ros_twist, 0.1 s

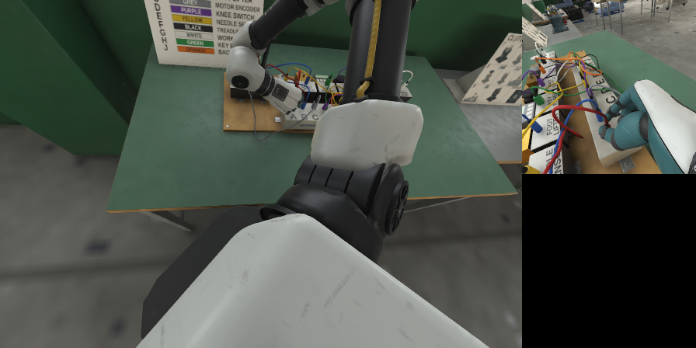R 284 -520 108, 1 -71 -70, -100 -8 6, 0, tips 15 36 124, 16 57 125, 7 43 71, -10 40 62, -21 39 56. Base. Head -50 60. Camera 108 -56 524, 18 -38 -91, -76 -64 12

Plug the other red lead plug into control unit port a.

twist: {linear: {x: 0.000, y: 0.000, z: 0.000}, angular: {x: 0.00, y: 0.00, z: 0.00}}
gripper: {position: 0.004}
thumb: {thumb_x: 0.000, thumb_y: 0.000, thumb_z: 0.000}
index: {index_x: 0.000, index_y: 0.000, index_z: 0.000}
middle: {middle_x: 0.000, middle_y: 0.000, middle_z: 0.000}
ring: {ring_x: -0.001, ring_y: -0.001, ring_z: 0.016}
little: {little_x: 0.000, little_y: 0.000, little_z: 0.000}
cmd_vel: {linear: {x: 0.000, y: 0.000}, angular: {z: 0.00}}
head: {pan: 0.00, tilt: 0.00}
